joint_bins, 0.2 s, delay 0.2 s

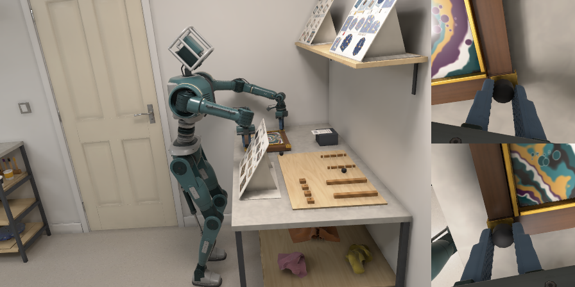R joints 71 3 -100 98 -110 82 1, 320 72 59, 0 0 -100, 99 12 0, 23. L joints 75 49 -93 64 -93 73 -2, 542 389 61, 0 0 -100, 31 95 0, 23. Torso joints 463. Base. Camera 482 -1887 770, -17 93 -33, 98 14 -11

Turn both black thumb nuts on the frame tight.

118 129 138 128 119 137 215 31 129 127 124 126 132 126 35 31 129 128 128 128
